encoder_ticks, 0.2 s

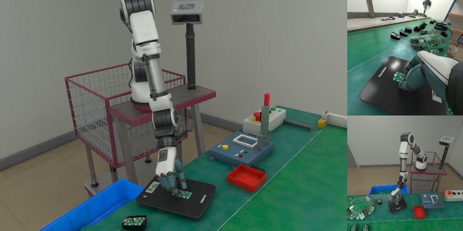R joints 36 42 11 123 -160 29 -161, 812 -363 33, 36 19 -91, 45 -89 -1, 16, tips 15 25 125, 15 68 126, 6 43 75, -10 40 66. Camera 1459 -877 646, -73 56 -40, 63 78 -5
2459,2529,2171,3444,231,2383,215,16,15,25,125,15,68,126,6,43,75,-10,40,66

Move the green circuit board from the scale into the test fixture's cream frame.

2459,2529,2171,3445,231,2384,215,15,15,25,125,16,68,126,6,43,75,-10,40,66
